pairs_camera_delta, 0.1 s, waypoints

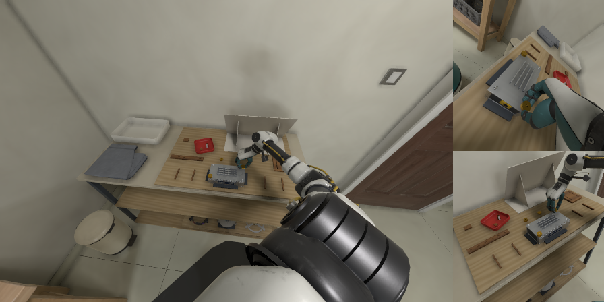R 98 87 867, 1 70 71, -99 -7 8, 15, tips 14 33 123, 24 63 125, 6 62 124, -10 43 56, -22 42 51. Base. Head -39 45. Camera 760, 0 -70 -71

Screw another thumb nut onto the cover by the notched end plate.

position x=+1 y=+0 z=-1 rotation rx=+0.5 ry=+14.3 rz=+14.9 grip=-14 thumb thumb_x=+5 thumb_y=+24 thumb_z=-9 index index_x=-3 index_y=-16 index_z=-6 middle middle_x=+0 middle_y=-10 middle_z=-4 ring ring_x=-1 ring_y=+0 ring_z=+0 little little_x=+1 little_y=-1 little_z=+1 | base forward=+0 left=+0 turn_left=+0.0 | head pan=+0.3 tilt=-0.1
